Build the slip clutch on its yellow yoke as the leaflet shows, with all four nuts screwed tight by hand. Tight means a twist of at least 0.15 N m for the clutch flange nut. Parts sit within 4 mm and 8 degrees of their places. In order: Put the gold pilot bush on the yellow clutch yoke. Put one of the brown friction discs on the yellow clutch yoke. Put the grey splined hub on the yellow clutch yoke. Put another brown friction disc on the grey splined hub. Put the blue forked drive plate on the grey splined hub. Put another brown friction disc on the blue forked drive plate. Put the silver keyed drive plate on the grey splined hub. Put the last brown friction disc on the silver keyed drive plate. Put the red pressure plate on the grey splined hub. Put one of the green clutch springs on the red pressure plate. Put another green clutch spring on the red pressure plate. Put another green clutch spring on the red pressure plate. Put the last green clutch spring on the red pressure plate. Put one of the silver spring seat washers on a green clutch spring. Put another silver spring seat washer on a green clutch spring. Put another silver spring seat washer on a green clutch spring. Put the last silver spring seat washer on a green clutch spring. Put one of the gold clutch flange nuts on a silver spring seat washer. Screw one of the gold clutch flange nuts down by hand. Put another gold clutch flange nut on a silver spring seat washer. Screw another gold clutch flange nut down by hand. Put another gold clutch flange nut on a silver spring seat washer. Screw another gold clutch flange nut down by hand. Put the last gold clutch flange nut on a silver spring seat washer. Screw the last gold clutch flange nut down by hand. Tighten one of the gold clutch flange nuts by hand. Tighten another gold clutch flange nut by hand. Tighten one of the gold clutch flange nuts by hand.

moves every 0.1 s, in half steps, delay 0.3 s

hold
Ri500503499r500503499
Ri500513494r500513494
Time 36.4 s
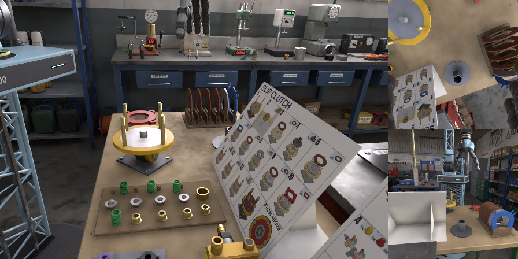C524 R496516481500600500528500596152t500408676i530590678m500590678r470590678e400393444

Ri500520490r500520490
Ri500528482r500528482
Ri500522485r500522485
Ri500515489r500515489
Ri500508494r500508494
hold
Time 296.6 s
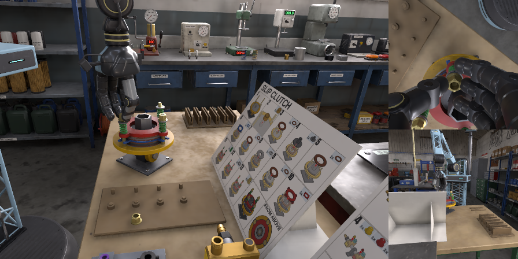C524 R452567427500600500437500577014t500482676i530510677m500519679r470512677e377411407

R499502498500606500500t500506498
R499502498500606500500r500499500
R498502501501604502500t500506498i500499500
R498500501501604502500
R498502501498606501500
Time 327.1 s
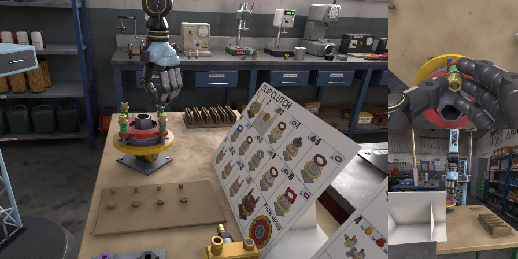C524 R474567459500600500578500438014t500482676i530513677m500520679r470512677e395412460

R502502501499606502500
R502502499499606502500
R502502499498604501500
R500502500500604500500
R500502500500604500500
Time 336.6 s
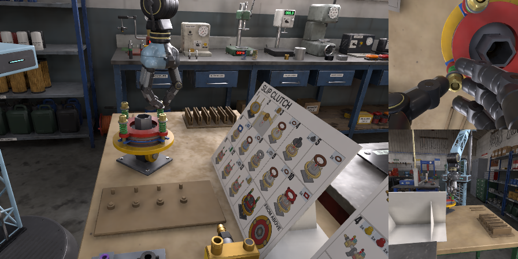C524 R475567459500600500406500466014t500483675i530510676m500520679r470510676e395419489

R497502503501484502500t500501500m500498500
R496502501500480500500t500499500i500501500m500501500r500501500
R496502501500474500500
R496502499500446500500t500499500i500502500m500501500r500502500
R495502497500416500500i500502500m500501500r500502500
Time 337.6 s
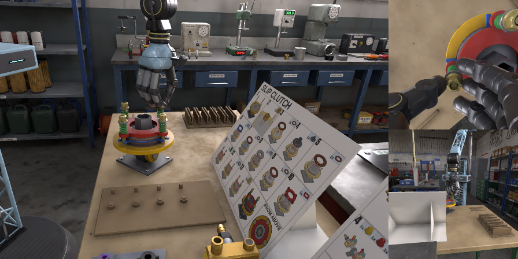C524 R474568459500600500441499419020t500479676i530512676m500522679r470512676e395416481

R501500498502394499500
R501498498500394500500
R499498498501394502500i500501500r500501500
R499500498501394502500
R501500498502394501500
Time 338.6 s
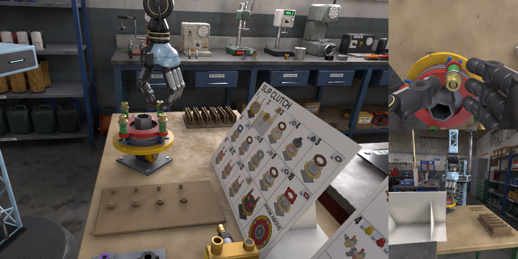C524 R474568458500600499596500473031t500471675i530525678m500526679r470525678e396413455

R502500499502394499500e503508441
R502498499502394499500
R502498499500394500500
R501500502500396500500
R501500502501398502500
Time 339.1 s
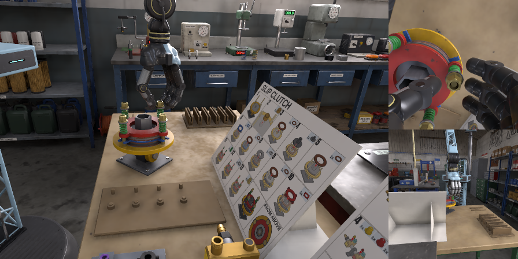C524 R474568459500600499577501564031t500472675i530525678m500526679r470525678e396414442

R500500500501398502500
R501500498502398499500
R500500500502398499500
R500500500500398500500
R501500502500398500500
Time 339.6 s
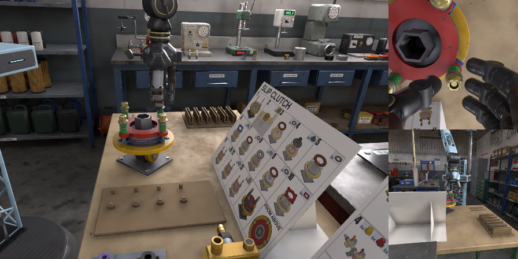C524 R474567459500600499493501600031t500472675i530525678m500526679r470525678e397417429

R499500502501400502500
R498498499501400502500
R499500498500402500500
R500500500500402500500
R499500502500402500500
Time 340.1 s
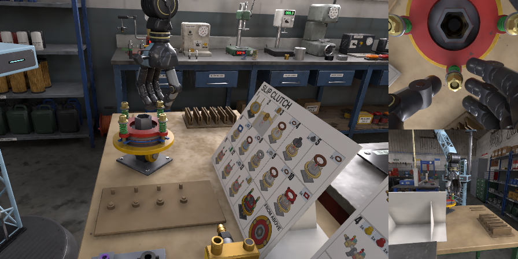C524 R474567459500600499416500555031t500472675i530525678m500526679r470525678e398423416

R498500501502410499500e503534449
R499500498502442499500
R499502498500478500500
hold
hold
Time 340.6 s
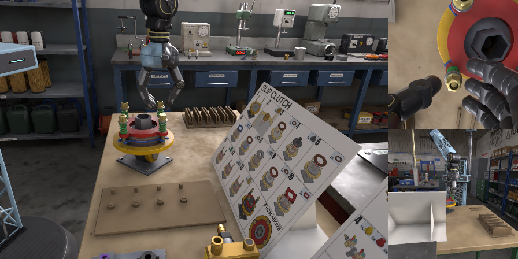C524 R474567459500600499404500471031t500472675i530525678m500526679r470525678e399430404

R500498500500482500500t500501500i500499500m500497499r500499500
R500498500502468501500t500504500i500495500m500494499r500495500
R501498502502482501500t500508500i500492500m500490499r500492500
R502500501500508500500t500510500i500490500m500490500r500490500
R502500501500548500500t500502500i500499500m500499500r500499500
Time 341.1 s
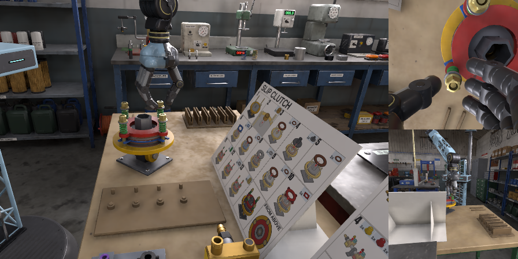C524 R474568459500600499410500457031t500472675i530525678m500526678r470525678e399432402

R502500501500580500500t500506498i500498499m500497499r500498499
R504500499500596500500t500512494i500495497m500492496r500495497
R502500501500598500500t500518491i500491496m500489495r500491496
R502500499500600500500t500515493m500488495
R499498498500602500500t500514494i500494498m500485495r500494498
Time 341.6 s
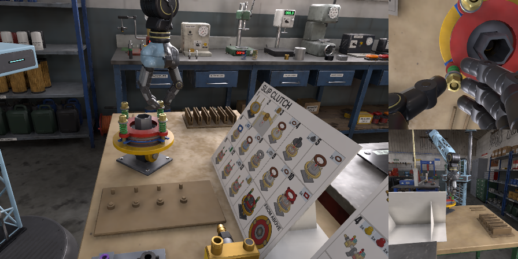C524 R474568459499600500403499478018t500479675i530518678m500521678r470518678e399430404

R498498499498602501500t500513495m500484495
R498498501498602501500i500498500m500483495r500498500
R498498501498602501500
R498498501500602500500t500513495i500499500r500499500
R498500501500602500500m500482494
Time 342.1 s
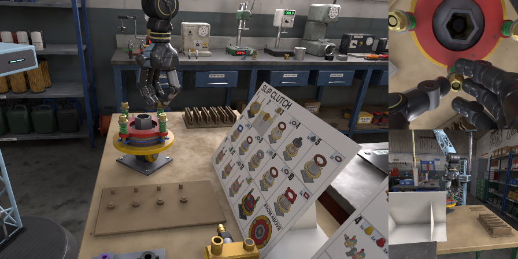C524 R475568458499600500422499563014t500484673i530509674m500521678r470508674e398422417

R498500501498602501500t500514495i500499500r500499500
R498500501498604501500i500499500m500482494r500499500
R499500502498604501500i500499500m500481494r500499500
R499500502500602500500t500515494i500499500r500499500
R499502502500602500500t500514494
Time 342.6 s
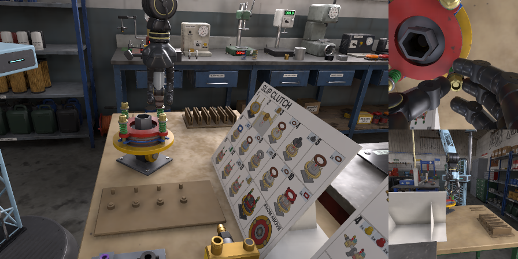C524 R474568458499600501503500600013t500484673i530507674m500521678r470507674e397417429

R499502502498604501500t500513495m500482494
R499502502498606501500t500512495i500500501r500500501
R499502502498608501500i500501501m500483494r500501501
R499502502498608501500t500511496
R499502502498608501500t500510496r500501500
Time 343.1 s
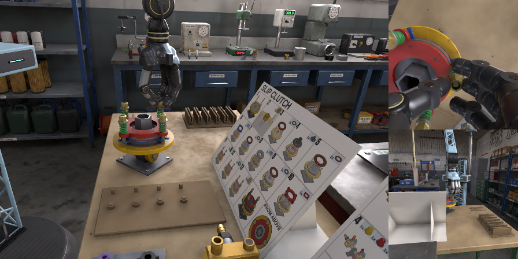C524 R473567458500600501583500556013t500484674i530506674m500521679r470506674e396414442

R499502502498606501500t500509497i500501501m500484495r500502501
R501502502500606500500i500502501
R500504500501608502500t500508497
R499504502501608502500t500509497
R499504502499608502500
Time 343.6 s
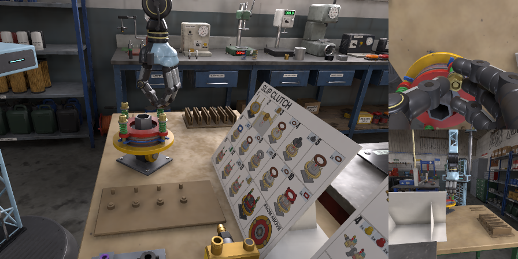C524 R473567459500600500593500464014t500484674i530507675m500521679r470507675e395412456

R499504502498606501500t500508497
R500504500498606501500
R498504501499604502500t500507498m500485495
R498504501499602502500
R498504501499602502500
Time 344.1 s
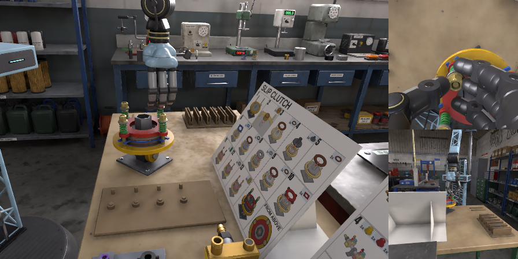C524 R474567460500600500523500403014t500484675i530509676m500521679r470508676e395413469

R498504501498604501500
R500506500498604501500t500507497r500501500
R500504500500600500500t500506498i500501501r500501501
R498504501501568502500
R498504501501530502500m500486495
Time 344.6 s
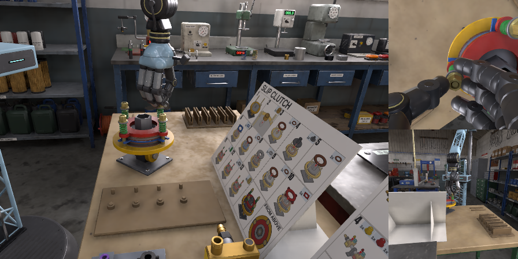C524 R474567459500600500435500424014t500483675i530509676m500520679r470508676e395416482

hold
Rt500506498m500488496r500501500
R500500500500500500500t500505498i500501500
hold
hold
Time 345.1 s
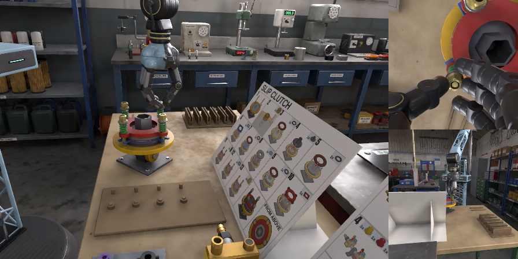C524 R475567459500600501406500465014t500483675i530510677m500520679r470510677e395419489

hold
R500500500500498500500
R499502502500492500500t500502499m500494498
R497504503500484500500t500499500m500500501
R497504503500480500500m500501500r500501500
R496504501500474500500t500499500i500501500m500501500
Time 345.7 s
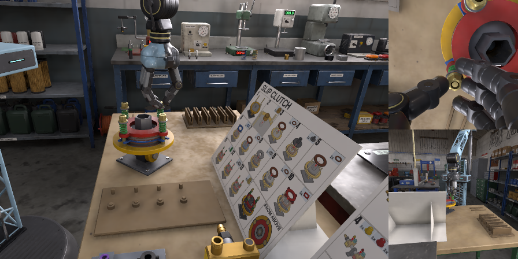C524 R475567459500600500406500465014t500482675i530511677m500520679r470510677e395419489

R498502499500446500500t500499500i500502500m500501499r500502500
R497500497500416500500t500498500i500503500m500502500r500503500
R496498495502400499500t500495500i500507501m500505500r500507501
R497498497502398499500t500491500i500512501m500506500r500512501
R499498498502398499500t500490500i500511501m500504499r500511501
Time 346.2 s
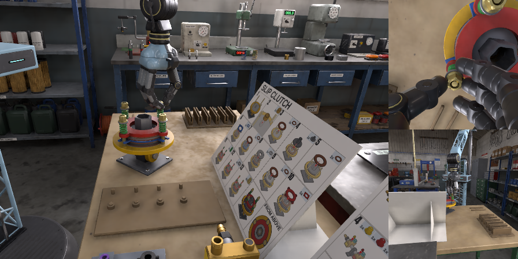C524 R474568460500600500418500443018t500480676i530511677m500522679r470511677e395418485

R500500500500396500500t500495500m500501499
R499500498502396499500t500499500i500504500m500499499
R499498498502396499500i500502500r500502500
R499498496502394499500
R499498498502392499500t500501500
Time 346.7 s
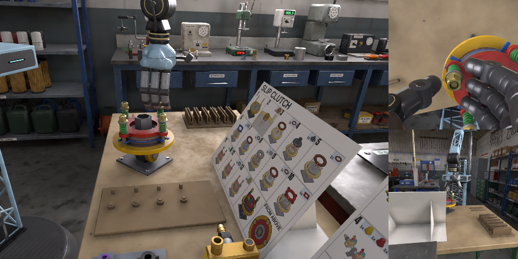C524 R474568459499600500496500400033t500471676i530524678m500527678r470524678e396414473

R500500500502392499500
R501500498502392499500
R501500498502392499500
R502500499502394499500
R500500500500394500500
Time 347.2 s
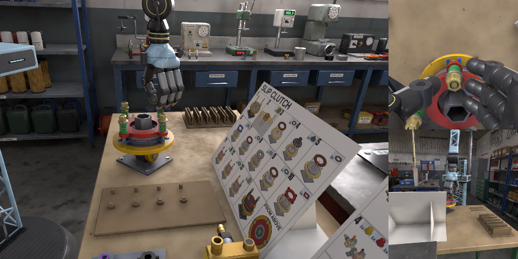C524 R474568459500600500580500440031t500472676i530525678m500526678r470525678e396413460

R500500500500392500500
R502500499502392499500
R501498498502394499500
R501498498502396499500
R501498502500396500500
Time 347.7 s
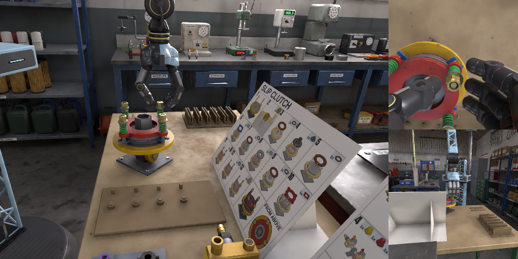C524 R474568459500600500595501533031t500472676i530525678m500526678r470525678e396413447

R501500502500396500500
R500500500500398500500
R502500499502398499500
R500500500502398499500
R500500500500396500500
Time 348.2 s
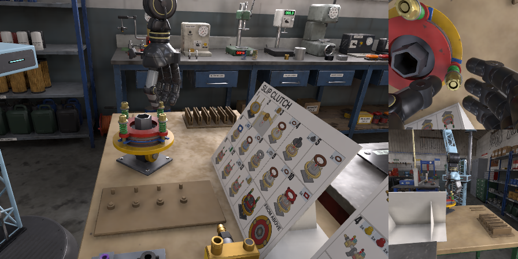C524 R474568459500600500528500596031t500472676i530525678m500526678r470525678e397416435

R500500500500396500500
R500500500500402500500
R500502500500436500500
R500500500500474500500
hold
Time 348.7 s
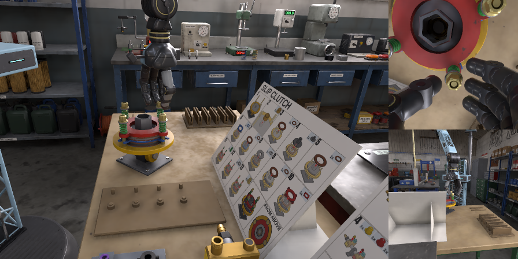C524 R474568459500600500439500579031t500472676i530525678m500526678r470526678e398420422

hold
hold
hold
R498500501502490499500t500503500i500498500m500497500r500498500
R498500501502480499500t500507500i500494500m500493500r500494500
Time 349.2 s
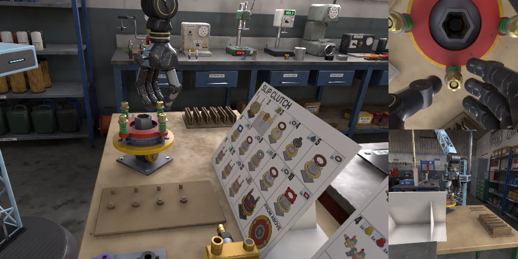C524 R474568459500600500419500559031t500472676i530525678m500526678r470525678e398422418

R499500498500490500500t500510500i500491500m500490500r500491500
R502500499500506500500t500511500i500489500m500489500r500489500
Rt500505498i500498499m500497499r500498499
R501500498t500510495i500497498m500495497r500497498
Rt500516492i500495497m500490495r500495497
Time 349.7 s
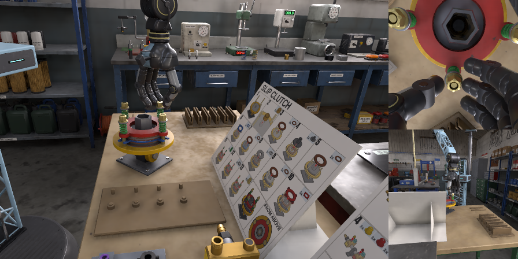C524 R474568459500600500415500552020t500477676i530521678m500521678r470521678e398423416

R501500498500506500500t500517492i500494497m500488495
R499500498500534500500t500517493i500493498m500485495r500493498
R498498499500564500500m500484495
R498498499500580500500
R498500499500584500500i500498500m500482495r500498500
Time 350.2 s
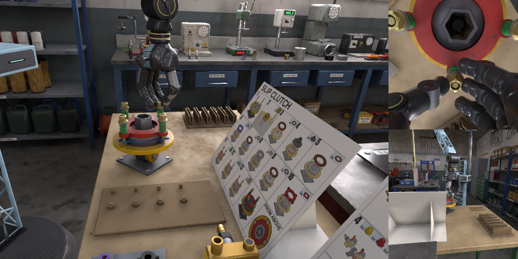C524 R475568459500600501418500557013t500484674i530512675m500521678r470513675e398423416

R498500499500584500500i500498500m500482494r500498500
R496500499498584501500m500481494
R496500499498584501500
R496500501498584501500
R496500501500584500500
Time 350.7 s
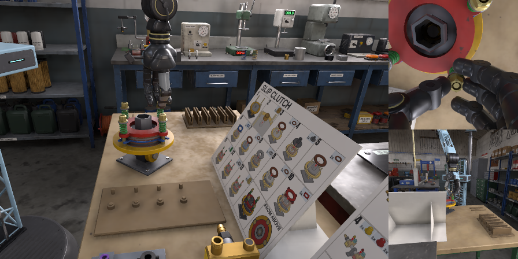C524 R474568458500600501470499595013t500485674i530508674m500522679r470508674e397418425

R496500501500578500500
R498500501498550501500
hold
hold
Rt500514494
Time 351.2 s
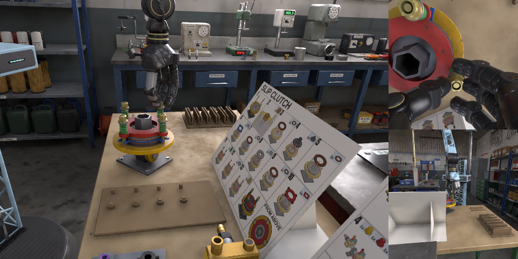C524 R474568458500600501543499590013t500485674i530507674m500522679r470507674e396415436

Rt500511496m500485495
R500500500500494500500t500504499m500495499
R500498500500490500500t500500499m500501500
R500498500500498500500t500500499i500501500r500501500
R500498500500506500500t500499499i500502500m500501500r500502500
